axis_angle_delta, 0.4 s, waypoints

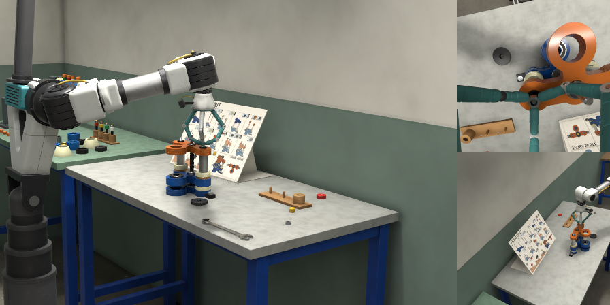R 605 -80 156, 0 0 -100, 64 77 0, 16, tips 0 -15 166, 13 7 166, -12 8 166. Base. Camera -711 -2015 644, 58 79 -21, 81 -59 1

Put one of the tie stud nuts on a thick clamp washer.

position: 0.3 -4.4 3.0; rotation: 0.20 -0.02 -0.98 0.5; gripper: 2.9; thumb: 0.0 -0.6 0.1; index: 0.6 0.4 0.0; middle: -0.5 0.3 0.1
base: 0.0 0.0 0.0
